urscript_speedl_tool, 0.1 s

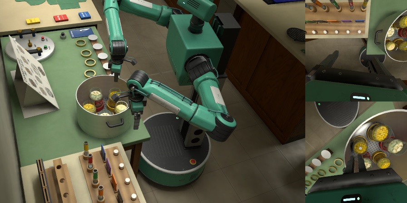R -59 1172 1302, 0 100 1, -5 1 -100, 13. L 43 1047 924, 0 100 0, -21 0 98, 110. Base. Camera 1392, 9 71 70, 99 -12 0

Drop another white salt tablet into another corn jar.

speedl(in_tool([0.101, 0.250, 0.086, -0.01, 0.01, 0.10]), a=5) # right
rq_move(229) # right
speedl(in_tool([0.000, 0.000, 0.000, 0.00, 0.00, 0.00]), a=5) # left
rq_move(0) # left
set_base([0.000, 0.000, 0.00])
